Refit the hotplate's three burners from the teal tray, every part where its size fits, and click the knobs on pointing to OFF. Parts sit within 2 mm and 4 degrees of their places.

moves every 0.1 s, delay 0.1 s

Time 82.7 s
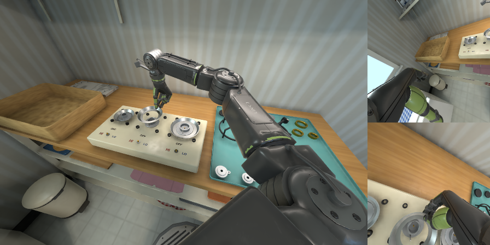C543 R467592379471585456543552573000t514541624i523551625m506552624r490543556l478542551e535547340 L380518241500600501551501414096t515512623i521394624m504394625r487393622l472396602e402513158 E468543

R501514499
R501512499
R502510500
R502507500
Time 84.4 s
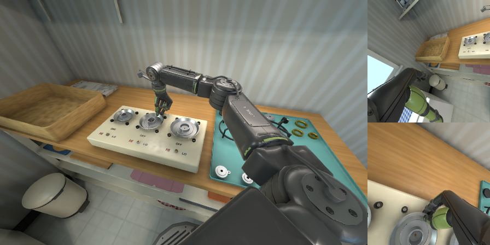C543 R467603379471585456543552573000t515540624i523552626m506553625r490543556l478542551e536553341 L380518241500600501551501414096t515512623i521394624m504394625r487393622l472396602e402513158 E468543

R501495499t500483500i501519500m500518500r500498504l501498502
R502489500t500472500i500528500m500529501l501497503
R506482500501501500500t500468500i500532500m500531501r500498507l501498506
R525481501502505499500l500499505e522489502
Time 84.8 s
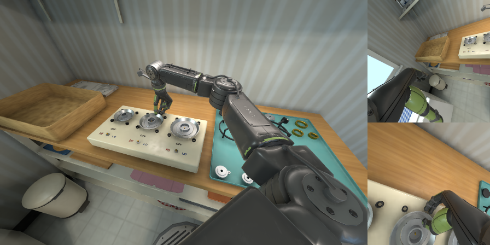C543 R467601379471585456543552573029t514525624i524569625m506570625r490541558l479540553e536552341 L380518241500600501551501414096t515512623i521394624m504394625r487393622l472396602e402513158 E468543

R548485502503509497500t500489500e544490501
R562490503504511497500i500503500m500503500r500500502l500500502e554494499
R566495503505511496500r500500502l500500502e555499495
R566496503505511496500r500500502e551499492
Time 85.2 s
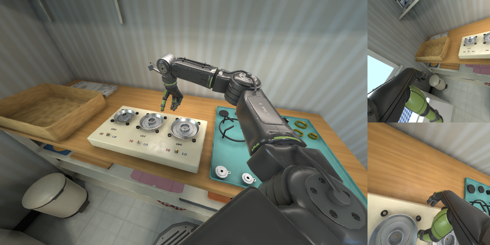C543 R484595380469588464553547570072t514503624i524590625m506590625r490541563l478539558e552549341 L380518241500600501551501414096t515512623i521394624m504394625r487393622l472396602e402513158 E468543

R564496502504511495500r500500502e548497488
R564497502503512495500
R564497503503512495500
R565498503503511495500
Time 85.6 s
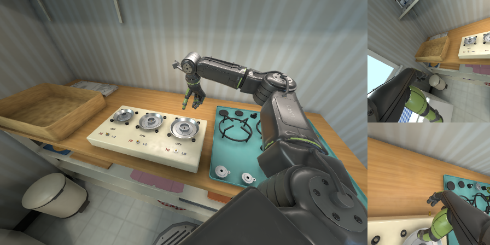C543 R512593382470592476568539562072t514503624i524590625m506590625r490541566l478539559e574548335 L380517241500600501551501414096t515512623i521394624m504394625r487393622l472396602e402513158 E468543

R563498502503511495500
R564498502503512494500
R564499503503512494500
R564500504503511494500
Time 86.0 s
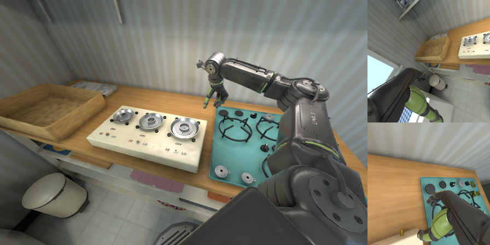C543 R541593384473595485581530551072t514503624i524590625m506590625r490541566l478539559e590550327 L380517241500600501551501414096t515512623i521394624m504394625r487393622l472396602e402513158 E468543

R564500504503511494500
R564501503502512494500
R563503503502512494500
R563505503502512493500
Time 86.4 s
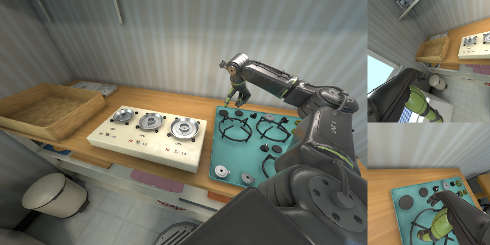C543 R569594385479598493591522537072t514503624i524590625m506590625r490541566l478539559e601552318 L380517241500600501551501414096t515512623i521394624m504394625r487393622l472396602e402513159 E468543

R562506504502511493500
R562508504501511493500
R561510504501512493500
R560512504501512493500
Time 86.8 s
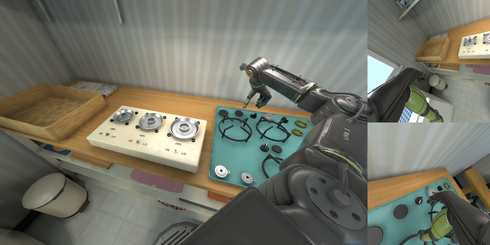C543 R597597387488599498597512520072t514503624i524590625m506590625r490541566l478539559e606553312 L380517241500600501551501414096t515512623i521394624m504394625r487393622l472396602e402513159 E468543

R558514504501511494500
R551515503501509494500
R540514503501508495500
R524512502500505497500e496499505
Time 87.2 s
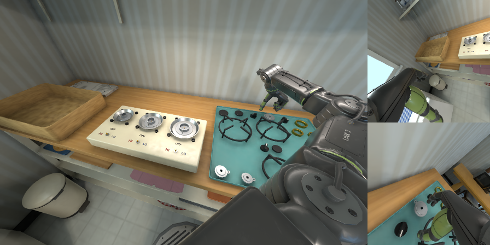C543 R623603388497600500600503504072t514503624i524590625m506590625r490541566l478539559e607554311 L380517241500600501551501414096t515512623i521394624m504394625r487393622l472396602e401513159 E468543

R511509501500502498500e498498503
R503504501
hold
hold
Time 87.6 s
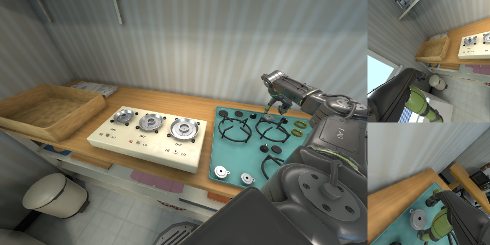C543 R631609389500600500600500499072t514503624i524590625m506590625r490541566l478539559e606555312 L380518241500600501551501414096t515512623i521394624m504394625r487393622l472396602e401513158 E468543

R499499499
R499500499i500499500
R497507500t501507500i500496500m500496500r500500499
R495514501501501500500t501501500i500499500m500499500r500499500
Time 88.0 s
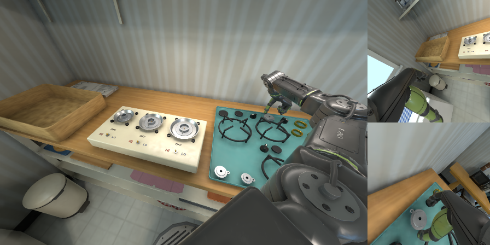C543 R631609389500600500600500499072t514503624i524590625m506590625r490541566l478539559e606555312 L380518241500600501551501414096t515512623i521394624m504394625r487393622l472396602e401513158 E468543

R496517501t501510500i500495500m500495500r500500499l501500499
R498516501t500498500i500501500m500501500r500500501l501500500
R499512500
R499508500l500500501
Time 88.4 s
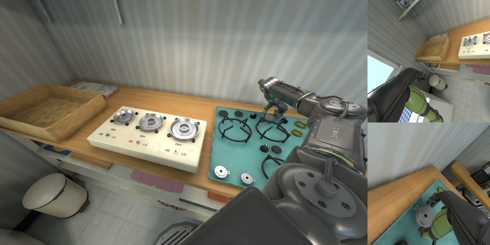C543 R630617390500600501600500498063t515509625i524587625m506587625r490540566l479539559e605556313 L380518241500600501551501414096t515512623i521394624m504394625r487393622l472396602e401513158 E468543

R499504500 L499500499
R499501500
R499500499
R499500499
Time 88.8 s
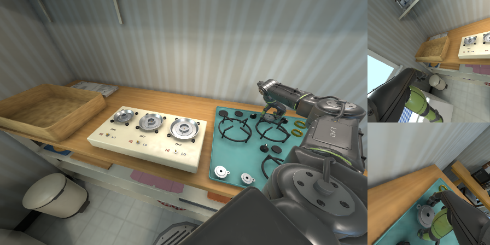C543 R629619390500600501600500498068t515505624i524589625m506589625r490540566l479539560e604557314 L380518241500600501551501414096t515512623i521394624m504394625r487393622l472396602e401513158 E468543

hold
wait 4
R498498500
R497498500
hold
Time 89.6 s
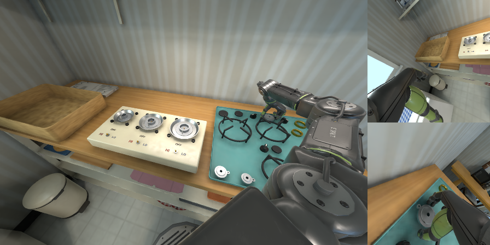C543 R629619390500600501600500498068t515505624i524589625m506589625r490540566l479539560e604557314 L380518241500600501551501414096t515512623i521394624m504394625r487393622l472396602e401513158 E468543

hold
hold
Rt500505500i500494500m500495500
hold
Ri500494500m500495500
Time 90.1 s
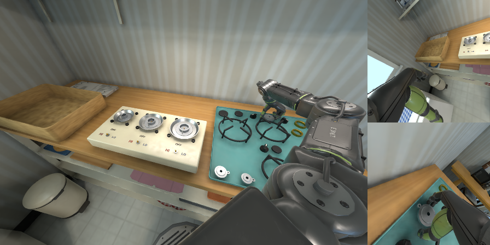C543 R629619390500600501600500498064t515507625i524586625m506587625r490540566l479539560e604557314 L380518241500600501551501414096t515512623i521394624m504394625r487393622l472396602e401513158 E468543

Rt500504500i500495500m500495500
Rt500504500i500495500m500495500
Rt500504500i500495500m500495500
Rt500499500i500499500m500499500
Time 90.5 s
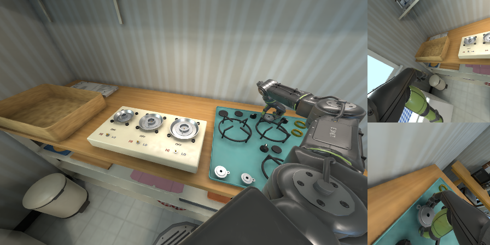C543 R629619390500600501600500498054t515511625i524580625m506581625r490540566l479539560e604557314 L380518241500600501551501414096t515512623i521394624m504394625r487393622l472396602e401513158 E468543

Rt500507500i500497500m500498500r500500499l500500499
Rt501515499i499494500m500494499r500500497l500500497
Rt501522497i499491499m500491498l501500497
Ri499491499r500500497
Rt501521496i499488498m500489497r500500497l501501497
Rm500488497r500500497
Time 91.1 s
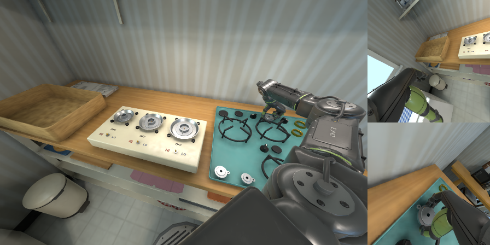C543 R629619390500600501600500498051t515514625i524579626m506580625r490540563l479539557e604557314 L380518241500600501551501414096t515512623i521394624m504394625r487393622l472396602e401513158 E468543

Rr500500497
Rm500489498r500500497l500500498
R499495499500499499500
R499486499r500501497l500500498
R496474499500494500500
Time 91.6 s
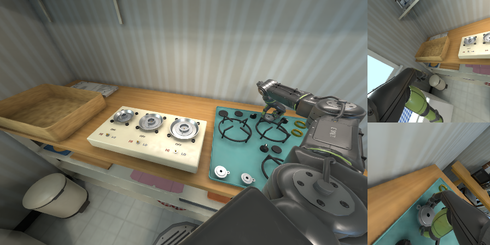C543 R629619390500600501600500499051t515513624i524578625m506579625r490540559l479540553e605557313 L380518241500600501551501414096t515512623i521394624m504394625r487393622l472396602e401513158 E468543

R488462497500486501500
R479457493500479500500r499501499l500501499
R469460490500474500500
R462469489500471500500
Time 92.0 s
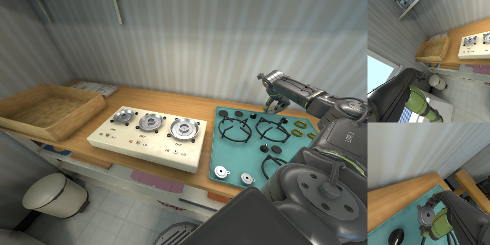C543 R624604388500600501598500518051t515513624i524578625m506579625r490541557l479540552e610554307 L380518241500600500551501414096t515512623i521394624m504394625r487393622l472396602e401513158 E468543

R458477489499470500500r500501499l500501499
R456483488499470501500
R455486488499470501500
R455489488499470501500e507503487
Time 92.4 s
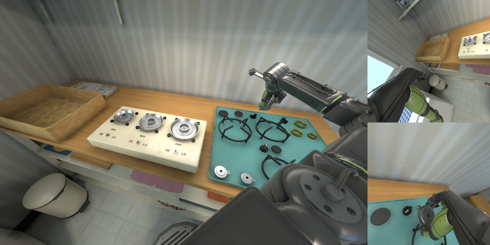C543 R607594384500600501581499559051t515513624i524578625m506579625r490542556l478542551e615554297 L380518241500600501551501414096t515512623i521394624m504394625r487393622l472396602e401513158 E468543

R454492488500470501500e506503490
R454494487500470501500e505502492
R454495487499470501500e502501494
R454497487499470500500e501501497
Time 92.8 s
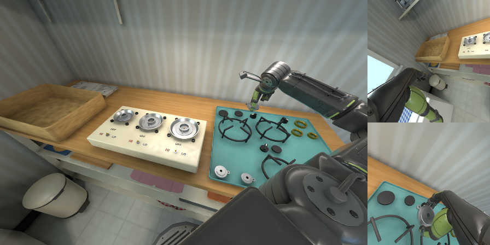C543 R590590379500600501552499586051t515513624i524578625m506579625r490542556l478542551e618554292 L380518241500600501551501414096t515512623i521394624m504394625r487393622l472396602e401513159 E468543

R454497488500470500500e500501499
R454498488499469501500e499501502
R454499488499470501500e497500505
R454499488500470501500e496500508
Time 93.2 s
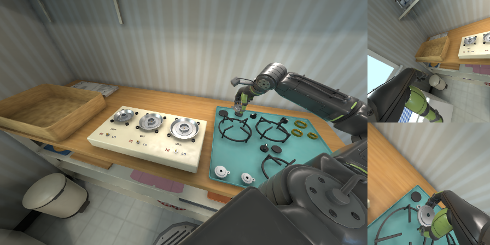C543 R567589373501600500502500600051t515513624i524578625m506579625r490542556l478542551e618555292 L380518241500600501551501414096t515512623i521394624m504394625r487393622l472396602e401513158 E468543

R455500487500470501500
R455501487499470500500
R455501488499470500500
R455501488500470501500
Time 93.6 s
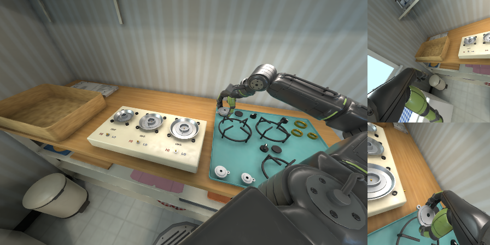C543 R548589367501600500457500590051t515513624i524578625m506579625r490542556l478542551e615554297 L380518241500600501551501414096t515512623i521394624m504394625r487393622l472396602e401513158 E468543

R455501488500470501500t502521497r500501500
R456502487499470500500
R455503487499470500500
R455504488500470500500
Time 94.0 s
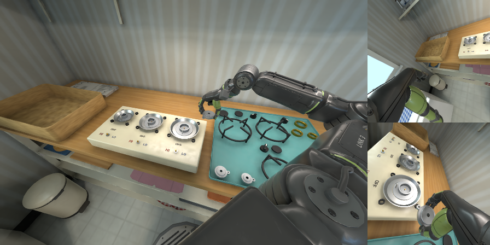C543 R528590362501600500421501562051t515513624i524578625m506579625r490543556l478542551e610553307 L380518241500600501551501414096t515512623i521394624m504394625r487393622l472396602e401513158 E468543

R456504488500470500500e475498528
R459504488500472501500e472496526
R465504490500476501500
R475506493500483500500
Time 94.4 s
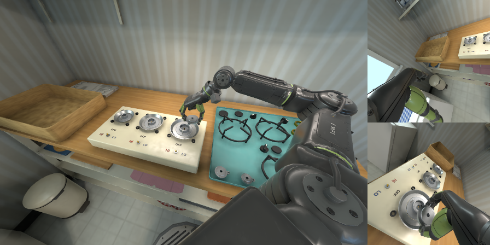C543 R509593356501600500402501522051t515513624i524578625m506579625r490543556l478542551e599553320 L380519241500600501551501414096t515512623i521394624m504394625r487393622l472396602e401514158 E468543

R486507496500490500500
R495506497
R499503499
hold
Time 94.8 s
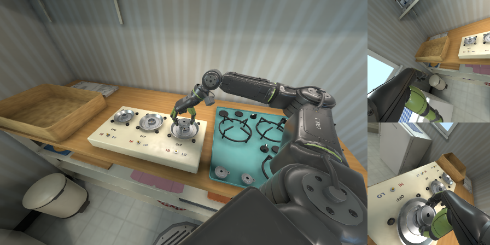C543 R501596354501600500400501504051t515513624i524578625m506579625r490543556l478542551e593553325 L380519241500600501551501414096t515512623i521394624m504394625r487393622l472396602e402514158 E468543

hold
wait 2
R501499500500499500500
hold
R501499500
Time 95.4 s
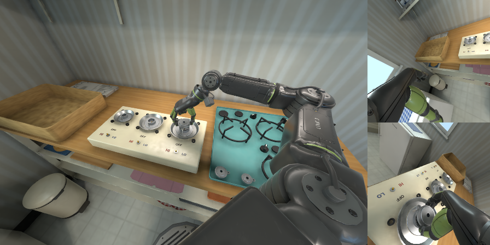C543 R501596354501600500400501504051t515513624i524578625m506579625r490543556l478542551e593554325 L380519241500600501551501414096t515512623i521394624m504394625r487393622l472396602e401514158 E468543

hold
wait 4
R501500499501501501500
R501501499501502502500
R501503499
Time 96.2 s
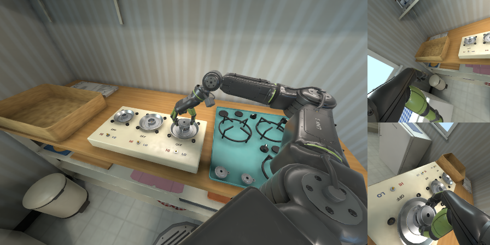C543 R501596354500600501400500505051t515513624i524578625m506579625r490543556l478542551e593554325 L380519241500600501551501414096t515512623i521394624m504394625r487393622l472396602e401514158 E468543

R501504500
R501505500
R500505500
R500506499
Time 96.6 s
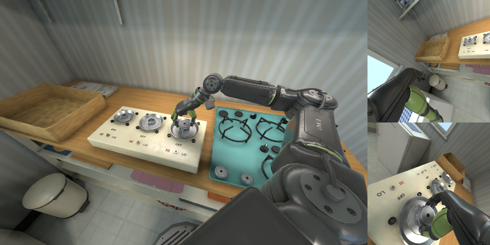C543 R502599354499600501400499505051t515513624i524578625m506579625r490543556l478542551e594554324 L380519241500600501551501414096t515512623i521394624m504394625r487393622l472396602e401514158 E468543

R500506499
R500504500
R500503500
hold
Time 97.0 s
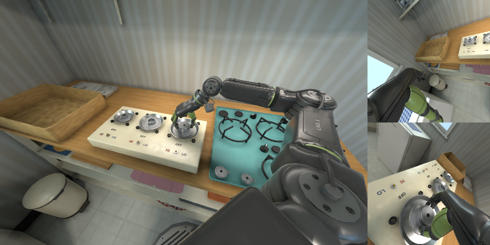C543 R501601354499600501400499505051t515513624i524578625m506579625r490543556l478542551e594555324 L380519241500600501551501414096t515512623i521394624m504394625r487393622l472396602e401514158 E468543

hold
Rt501516498i499492499m500492498
R501500500t500506500i500497500m500497500
R501499500t500499500i500501500m500501500
R501497500t500497500i500503500m500503500
R501491498500498501500t500495500i500505500m500505500
R502484495500495501500t500495500i500508500m500507500r500498503l500498504
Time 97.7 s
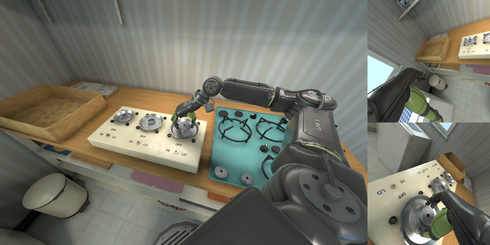C543 R502601354499600501400499505055t515511625i524580625m506581625r490543556l478542551e594555324 L380519241500600501551501414096t515512623i521394624m504394625r487393622l472396602e401514158 E468543

R509484485500487502500t500497500i500506500m500504500r500499503l500499503
R516488473500478503500i500503500r500498506l501498506
R520493466499472504500
R521496464498470504500l500500503
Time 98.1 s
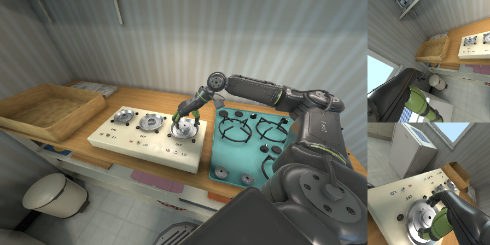C543 R505595348496600501401496486065t515507625i524587625m506586625r490542560l478540554e598554321 L380519241500600501551501414096t515512623i521394624m504394625r487393622l472396602e402514158 E468543

R521498464498470504500t500501500r500500502l500500502
R520500463497470503500r500500502l500500502
R520500464496470503500
R520500464496470503500r500500502
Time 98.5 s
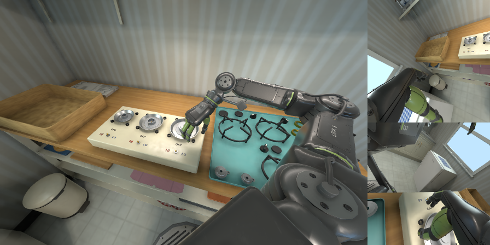C543 R514594332491600496417491444064t515507624i524587625m506586625r490541564l478539558e602555317 L380519241500600501551501414096t515512623i521394624m504394625r487393622l472396602e401514158 E468543

R520501464496470502500
R521502464496469501500
R520505465496470501500r500499501
R519508465495470501500
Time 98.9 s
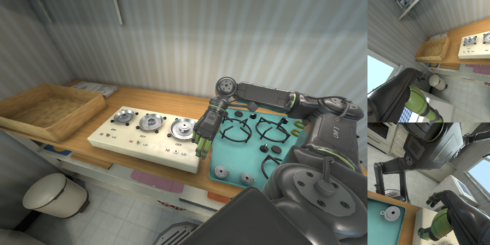C543 R523595316491599487451485414064t515507624i524587625m506586625r490541565l478539559e603556316 L380519241500600501551501414096t515512623i521394624m504394625r487393622l472396602e401514158 E468543

R519511466495470500500e494501506 Le501500500
R518514467496471500500e493501507
R515516472496475500500
R512516477496480499500
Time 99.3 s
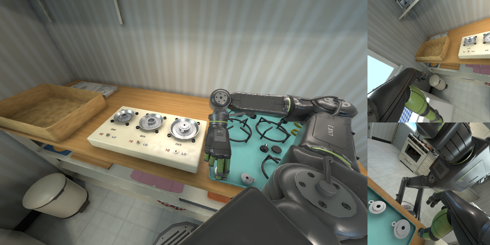C543 R531600300498598479493479402064t515507624i524587625m506586625r490540566l478539559e601556318 L380518241500600501551501414096t515512623i521394624m504394625r487393622l472396602e402513158 E468543

R508514486498487500500
R504510494499493500500
R501505498
hold
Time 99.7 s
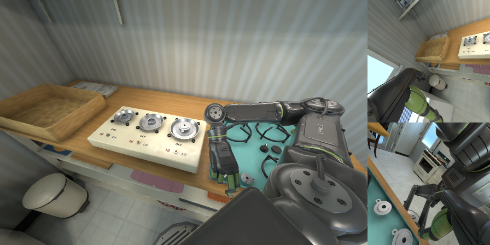C543 R535606293503597476514476404064t515507624i524587625m506586625r490540566l478539559e599559320 L380519241500600501551501414096t515512623i521394624m504394625r487393622l472396602e402514158 E468543

R500500500
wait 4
R499500501
hold
hold
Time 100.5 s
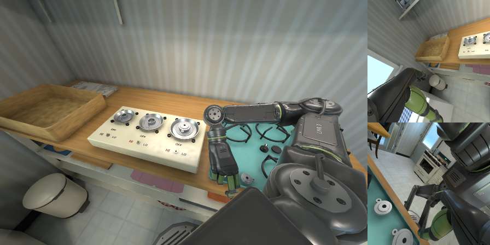C543 R535607293504597476515475404064t515507624i524587625m506586625r490540566l478539559e598559320 L380519241500600501551501414096t515512623i521394624m504394625r487393622l472396602e401514158 E468543

hold
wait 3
R500507500
R500514499
R500515499
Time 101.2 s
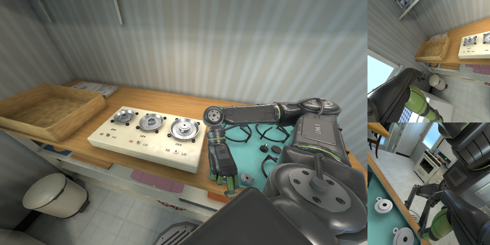C543 R535609293504597476514475404064t515507624i524587625m506586625r490540566l478539559e598559321 L380519241500600501551501414096t515512623i521394624m504394625r487393622l472396602e402514158 E468543

R500513499
R500510500
R500507500
R500505500
